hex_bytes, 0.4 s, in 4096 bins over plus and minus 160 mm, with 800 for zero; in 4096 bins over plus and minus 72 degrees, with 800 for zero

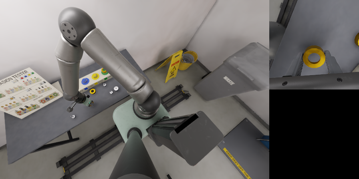R -355 701 163, 0 100 0, -91 -1 42, 46. Base. Camera 754, 0 93 37, 100 0 0

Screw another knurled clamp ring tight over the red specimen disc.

68BBE65FE8028033B8AE5800800800
